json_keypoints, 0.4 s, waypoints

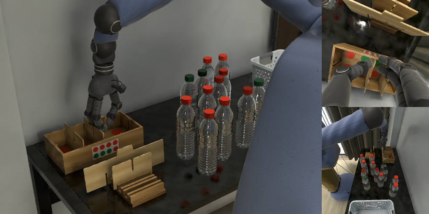R 758 85 894, 0 7 -100, -12 99 7, 14, tips 0 -19 176, 15 18 178, -15 17 178. Camera -353 852 1643, 65 -60 -46, -68 -73 -2
{"arm": {"points": [758.0, 76.9, 1013.4, 760.5, 68.7, 892.5, 756.3, 102.1, 894.9], "thumb": [0.0, -18.7, 176.3], "index": [15.2, 17.6, 177.8], "middle": [-15.2, 17.4, 178.1]}}

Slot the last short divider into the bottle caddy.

{"arm": {"points": [700.3, 70.8, 1041.9, 705.2, 63.6, 921.0, 686.3, 92.1, 923.4], "thumb": [0.0, -19.3, 176.2], "index": [15.2, 17.7, 177.8], "middle": [-15.2, 17.9, 178.1]}}
